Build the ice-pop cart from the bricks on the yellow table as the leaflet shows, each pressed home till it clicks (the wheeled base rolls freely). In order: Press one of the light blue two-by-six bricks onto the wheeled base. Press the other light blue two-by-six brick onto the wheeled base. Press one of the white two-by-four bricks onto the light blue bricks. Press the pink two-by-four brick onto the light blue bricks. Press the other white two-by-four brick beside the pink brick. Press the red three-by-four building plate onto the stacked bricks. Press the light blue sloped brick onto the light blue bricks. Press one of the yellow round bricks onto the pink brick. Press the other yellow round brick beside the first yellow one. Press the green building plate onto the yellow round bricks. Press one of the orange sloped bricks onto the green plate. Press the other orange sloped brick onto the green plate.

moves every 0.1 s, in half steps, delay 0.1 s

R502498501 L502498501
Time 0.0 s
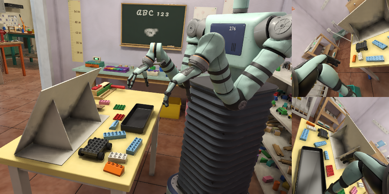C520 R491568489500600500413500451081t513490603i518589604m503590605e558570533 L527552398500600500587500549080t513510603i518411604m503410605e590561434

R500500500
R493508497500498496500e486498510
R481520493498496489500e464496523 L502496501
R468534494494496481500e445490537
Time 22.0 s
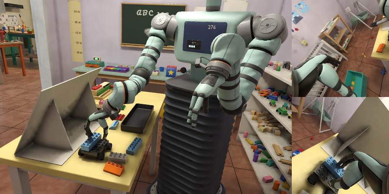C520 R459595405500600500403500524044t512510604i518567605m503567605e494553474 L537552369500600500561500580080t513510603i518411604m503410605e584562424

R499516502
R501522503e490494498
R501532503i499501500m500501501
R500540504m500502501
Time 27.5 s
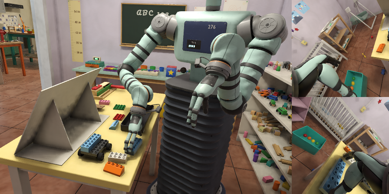C520 R493609417500600500469500405081t513475595i518603595m503604597e473554508 L537552369500600500561500580080t513510603i518411604m503410605e585561424

Rt500501500i500500501m500499500
R499498502t500505503i500496502m500498501
Rt500498499i500502499m500502500
hold
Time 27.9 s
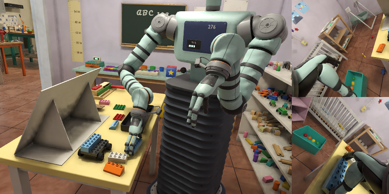C520 R493610417500600500469500405081t513478597i518600597m503601597e473554508 L537552369500600500561500580080t513510603i518411604m503410605e585561424

Rt500499499i500499501m500499501
Rt500503502i500496503m500495503
Rt500504503
Rt500504503i500495503m500495503
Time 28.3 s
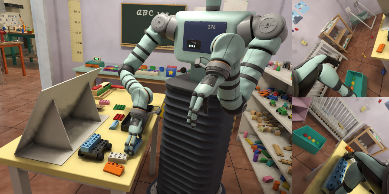C520 R493610417500600500469500405081t513478597i518599598m503600599e473554508 L537552369500600500561500580080t513510603i518411604m503410605e585561424

Rt500503502i500494503m500496503
Rt500503501i500495503m500496503
Rt500503501i500496503m500496503
Rt500502501i500496503m500495503
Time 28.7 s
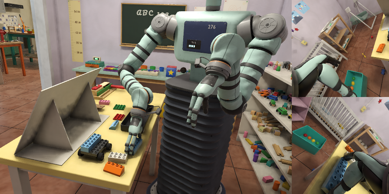C520 R493610417500600500469500405081t513482599i517593602m503595602e473554508 L537552369500600500561500580080t513510603i518411604m503410605e585561424

Rt500502501i500499500m500495502
Rt500498499m500494502
Rm500495501
Rt500501500i500498501m500501500
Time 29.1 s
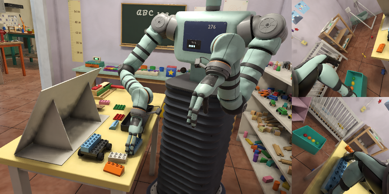C520 R493610417500600500469500405081t513482599i517593602m503590605e473554508 L537552369500600500561500580080t513510603i518411604m503410605e585561424

Rt500507503i500496502m500501500
Rt500512504i500493503m500499500
Rt500511504i500493503m500496501
Ri500492503
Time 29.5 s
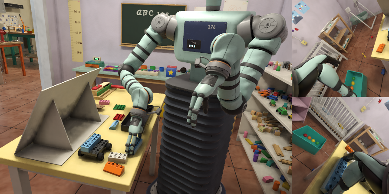C520 R493610417500600500469500405081t513486601i518593603m503591605e473554508 L537552369500600500561500580080t513510603i518411604m503410605e585561424

Rt500507502i500490503m500495501
R502496501
R502490501
R502472501e489492496
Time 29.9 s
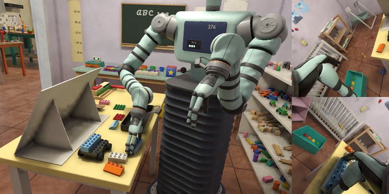C520 R493609417500600500469500405081t513486601i518592603m503591605e473554508 L537552369500600500561500580080t513510603i518411604m503410605e585561424

R502454501e484486496
R500434500e484484496
R499416502e479482494
R498406499e476478491
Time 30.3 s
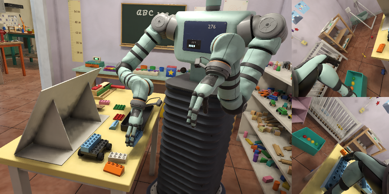C520 R492596417500600500469500405081t513486602i518592603m503591605e469551508 L537552369500600500561500580080t513510603i518411604m503410605e585561424

R497404497499498497500t498506501e476476484
R495402492e474470479
R490404486501498498500
R482410474499498497500
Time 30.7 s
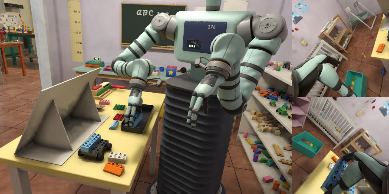C520 R491575415502600499470500405081t513487601i518592603m503591605e464545503 L537552369500600500561500580080t513510603i518411604m503410605e585561424

R472420461498496499500
R457438449498496499500
R444454444499498497500
R429464462497498497500
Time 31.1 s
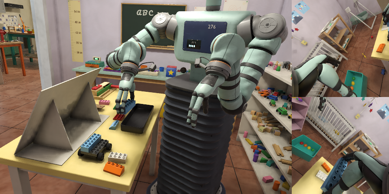C520 R481561404503600498472499404081t513487601i518592603m503591605e459536494 L537552369500600500561500580080t513510603i518411604m503410605e585561424

R418470484497498497500
R419494505
R427522517498498499500
R451556516496496499500
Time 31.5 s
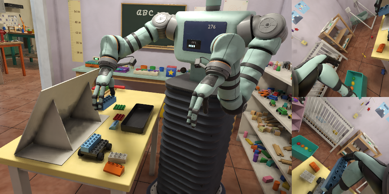C520 R464561404506600497474499404081t513487601i518592603m503591605e455532499 L537552370500600500561500580080t513510603i518411604m503410605e585561424

R473580509
R488590504498500499500
R497592503498500499500t499505501m501494501
R501584503498498499500
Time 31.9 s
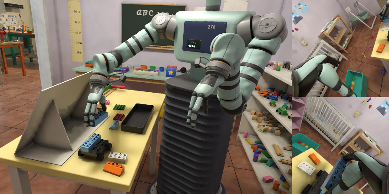C520 R459580405507600496475498403081t513487601i518592603m504591605e459540503 L537552369500600500561500580080t513510603i518411604m503410605e585561424

R504572501
R506556502
R504538501i499490503m500494501
R504518500
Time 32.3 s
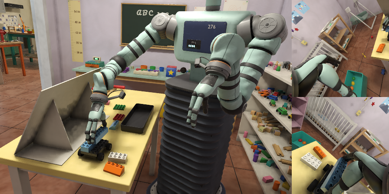C520 R459594405508600496476497403081t512486601i518592603m504591605e463544503 L537552370500600500561500580080t513510603i518411604m503410605e585561424

hold
hold
R501496503
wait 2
R504498501507500509500t500504501
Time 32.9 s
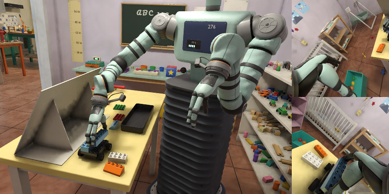C520 R460594405507600495476497403081t512486601i518592603m504591605e464545503 L537552369500600500561500580080t513510603i518411604m503410605e585561424

R507498503513500518500
R506506500
R504514500
R502516501
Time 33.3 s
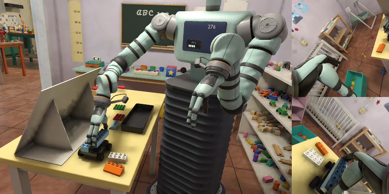C520 R460596405500600501476501403081t513486601i518591603m504590605e465545501 L537552369500600500561500580080t513510603i518411604m503410605e585561424

R502514501
R502512501
R501508503
hold
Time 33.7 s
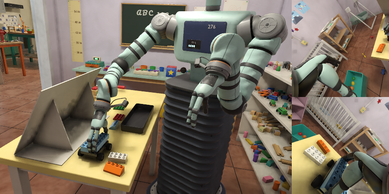C520 R460600405500600501476501403081t513486601i518591603m504590605e466546501 L537552369500600500561500580080t513510603i518411604m503410605e585561424

R502498501
hold
hold
R500496500501500503500
R500498500
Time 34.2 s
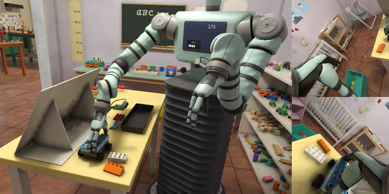C520 R460600405499600501476501403081t513486601i518591603m504590605e466546501 L537552369500600500561500580080t513510603i518411604m503410605e585561424

hold
R502500501
R502500501
R502500501
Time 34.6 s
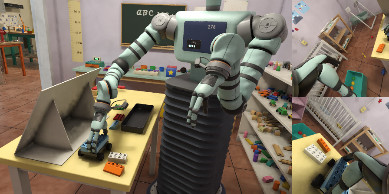C520 R460601405499600501476501403081t513486601i518591603m504590605e466547500 L537552369500600500561500580080t513510603i518411604m503410605e585561424

R502502501
hold
R501502503 L502498501
hold
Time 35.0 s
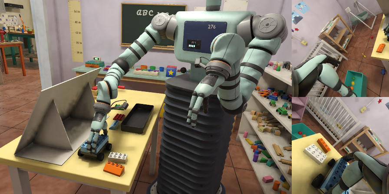C520 R460601405499600501476501403081t513485601i518591603m504590605e466547500 L537552370500600500561500580080t513510603i518411604m503410605e585561424

hold
R502500501i500493502m499496500
R502498501t500502500i500497501m500498500
Rt500499500i500501500m500501500
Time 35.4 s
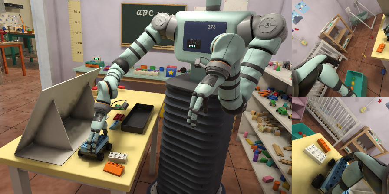C520 R460601405499600501476501403081t513485601i518592603m503590605e466547500 L537552370500600500561500580080t513510603i518411604m503410605e585561424

R501498503t500498499i500501499
Rt500498499i500501499m500502499
Rt498498498i500502498m500502498
R502490501t500496498i500506497m500506496
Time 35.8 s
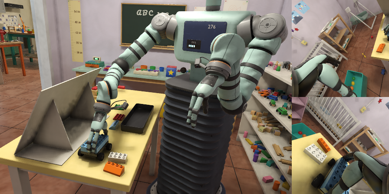C520 R460601405499600501476501403081t513483600i518594601m504592604e466547500 L537552369500600500561500580080t513510603i518411604m503410605e585561424

R502480501t500495497m500508495
R502474501t501498499i500504498
R502472501
R502476501m500501499
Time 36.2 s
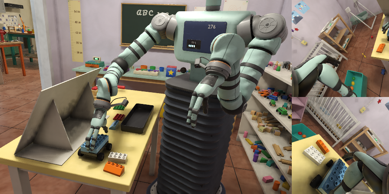C520 R460597405499600501476501403081t513479598i518599599m504600599e465545501 L537552369500600500561500580080t513510603i518411604m503410605e585561424

R500484500
R500490500
hold
hold
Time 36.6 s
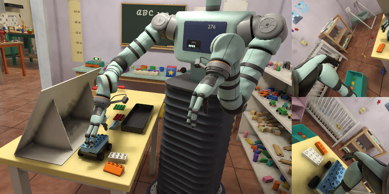C520 R460595405499600501476501403081t513480598i518599599m504600599e464545501 L537552369500600500561500580080t513510603i518411604m503410605e585561424

hold
R505490515t500505503i500493504m500495503
R509484527498500499500t500511506i500488507m500489506
R511488534i500487507m500488506
R509498538i500487504m500488504
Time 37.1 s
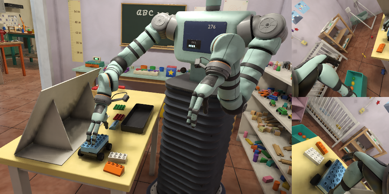C520 R461593409499600500476500403081t513485601i518592603m504593603e463545506 L537552369500600500561500580080t513510603i518411604m503410605e585561424

R510504530t500508502i500489501m500489501
R508506518t500511501i500489500m500488500
R505504508i500494499m500490500
Rt500505500i500499499m500495500
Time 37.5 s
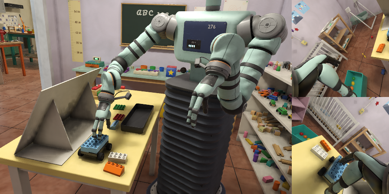C520 R462595414499600500476500403068t513497605i518576606m504579605e464546510 L537552370500600500561500580080t513510603i518411604m503410605e585561424

R502498501t500505500i500499500m500497500
Ri500498500
Rt500512501i500492500m500496500
Rt500502500i500499500m500499500
R502502501i500501500
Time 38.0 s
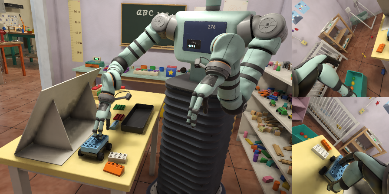C520 R462595414499600501476500403054t513506605i518572605m504574605e464546510 L537552370500600500561500580080t513510603i518411604m503410605e585561424

R502510501
R502516501
R502520501
R503530503
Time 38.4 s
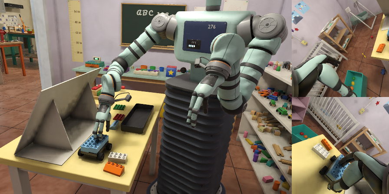C520 R462597414499600500476499403058t513504605i517574605m504574605e465547510 L537552370500600500561500580080t513510603i518411604m503410605e585561424

R502538505m500500501
R500536504505500498500
R500530504i501499500m500499502
R500520506
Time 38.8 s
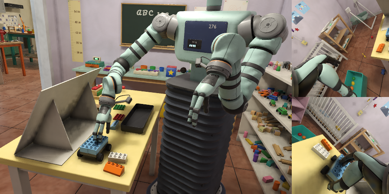C520 R462598414498600496476496403060t513504605i517576605m503576604e466548511 L537552370500600500561500580080t513510603i518411604m503410605e585561424

R500506506i502498501m500498503
R500496504i502497501m500498503
R501488503
R501484503
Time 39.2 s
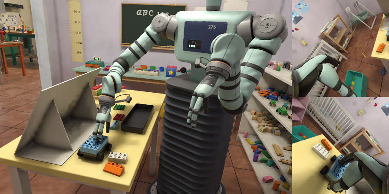C520 R462597414499600499476498403058t513504605i518575605m504574606e465547511 L536553369500600500561500580080t513510603i518411604m503410605e585561424

R501482503
Ri499501500m500500499
hold
hold
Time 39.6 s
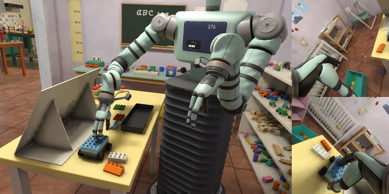C520 R462595414499600500476500403057t513504605i518574606m504574606e464546511 L537552370500600500561500580080t513510603i518411604m503410605e585561424

Rm500501499
R502492501t500503500i500499500m500497500
R502468501t500504500i500497500
R502440501
R501412503t500503500i500499500m500499500
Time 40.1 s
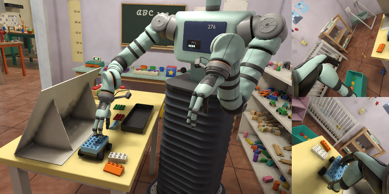C520 R462590414499600500476500403053t513507605i518573606m504572606e462544511 L537552369500600500561500580080t513510603i518411604m503410605e585561424

R499394502500502500500t500511499i500494499m500496499
R499386502500504500500t500502500i500499500m500499500
R498384506t500499500
R494382517501504498500t500495500
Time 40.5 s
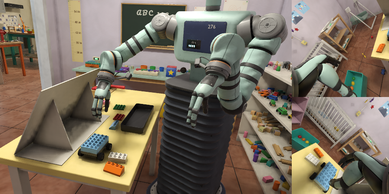C520 R461568415499600500474499403044t513513604i518569605m504569605e455534509 L537552370500600500561500580080t513510603i518411604m503410605e585561424

R489386530503504499500m500501500
R480402552502504501500
R469420576500506500500
R463444593501506498500
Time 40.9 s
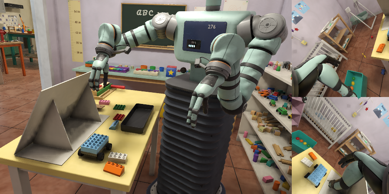C520 R457545423499600500471499404050t513508604i518571606m504571606e448521518 L537552369500600500561500580080t513510603i518411604m503410605e585561424

R458468604503506499500e500458607
R457484608503506499500e514464616
R456494610501506498500e526460617
R457498608502506501500e536462614
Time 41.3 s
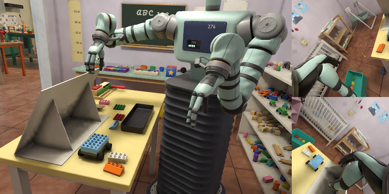C520 R448539446500600500467500406050t513508604i518571606m504571605e450512543 L536552370500600500561500580080t513510603i518411604m503410605e585561424

R457498608502506501500e546472603
R457498608503506499500e553492591
R456498610502506501500e559512580
R454498609502506501500e560524568
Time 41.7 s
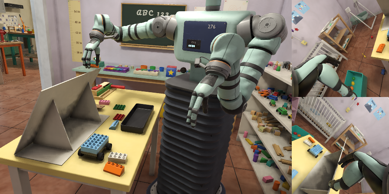C520 R438539470500600500463500407050t513508604i518571606m504571605e462510564 L537552370500600500561500580080t513510603i518411604m503410605e585561424

R454498609502508501500e559526554
R455498611504508501500e557524547
R455498611504508501500e552520539
R456498610502506501500e544516530
